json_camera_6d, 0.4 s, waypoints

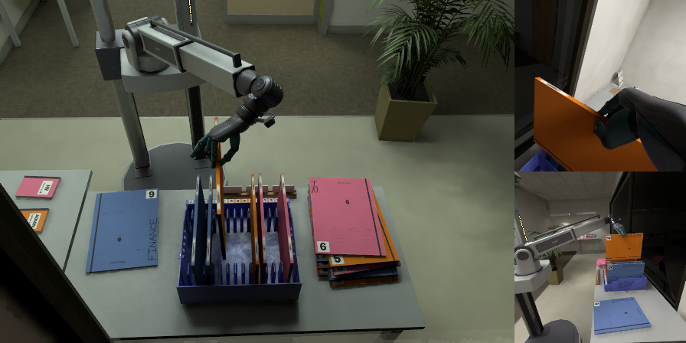R -97 -25 1136, -12 89 45, -95 3 -31, 3, tips 19 52 115, 22 73 124, 3 66 125, -16 126 108, -31 101 99. Base. Camera 1359, 3 -65 -76
{"arm": {"position": [-0.097, -0.025, 1.136], "rotation": [0.291, 0.463, -0.837, -0.949, 0.032, -0.313], "gripper": 0.003, "thumb": [0.019, 0.052, 0.115], "index": [0.022, 0.073, 0.124], "middle": [0.003, 0.066, 0.125], "ring": [-0.016, 0.126, 0.108], "little": [-0.031, 0.101, 0.099]}, "base": [0.000, 0.000, 0.000]}

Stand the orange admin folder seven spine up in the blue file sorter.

{"arm": {"position": [-0.097, 0.070, 1.258], "rotation": [0.274, 0.453, -0.848, -0.948, -0.021, -0.318], "gripper": 0.000, "thumb": [0.024, 0.082, 0.086], "index": [0.021, 0.058, 0.122], "middle": [0.004, 0.053, 0.120], "ring": [-0.016, 0.126, 0.107], "little": [-0.031, 0.101, 0.099]}, "base": [0.000, 0.000, 0.000]}
